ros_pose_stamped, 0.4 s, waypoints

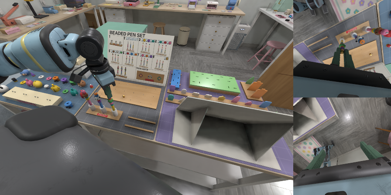R 390 -467 352, 0 0 -100, 0 -100 0, 110. L 398 351 159, -1 0 -100, 38 92 0, 13. Base. Head 30 48. Camera 184 39 514, 58 33 -74, 50 -87 0
right_pose: {position: {x: 0.3897, y: -0.4672, z: 0.3520}, orientation: {x: -1.000, y: 0.000, z: 0.000, w: 0.000}}
right_gripper: {position: 0.1100}
left_pose: {position: {x: 0.3983, y: 0.3507, z: 0.1592}, orientation: {x: -0.196, y: -0.981, z: -0.001, w: 0.005}}
left_gripper: {position: 0.0125}
base: {forward: 0.0000, left: 0.0000, turn_left: 0.000}
head: {pan: 0.521, tilt: 0.839}

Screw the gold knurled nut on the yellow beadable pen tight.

right_pose: {position: {x: 0.3895, y: -0.4671, z: 0.3520}, orientation: {x: -1.000, y: 0.000, z: 0.000, w: 0.000}}
left_pose: {position: {x: 0.3981, y: 0.3508, z: 0.1583}, orientation: {x: -0.183, y: -0.983, z: -0.001, w: 0.004}}
left_gripper: {position: 0.0187}
base: {forward: 0.0000, left: 0.0001, turn_left: 0.000}
head: {pan: 0.519, tilt: 0.839}
